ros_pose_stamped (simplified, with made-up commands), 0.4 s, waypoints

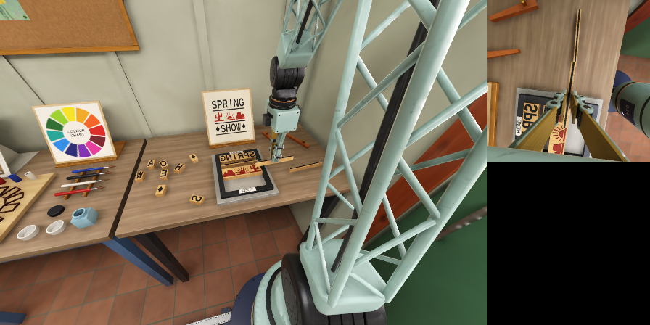R 461 -219 110, 0 -3 -100, -96 28 0, 11. Base. Head -29 43. Camera 52 169 584, 64 -36 -68, -49 -87 0
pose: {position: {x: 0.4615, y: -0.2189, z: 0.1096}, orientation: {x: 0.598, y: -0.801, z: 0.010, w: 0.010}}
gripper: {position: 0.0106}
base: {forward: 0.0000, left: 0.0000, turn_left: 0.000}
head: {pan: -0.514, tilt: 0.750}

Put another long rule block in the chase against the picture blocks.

pose: {position: {x: 0.4740, y: -0.1206, z: 0.1085}, orientation: {x: 0.599, y: -0.801, z: -0.001, w: -0.001}}
gripper: {position: 0.0000}
base: {forward: 0.0000, left: 0.0001, turn_left: 0.000}
head: {pan: -0.512, tilt: 0.751}
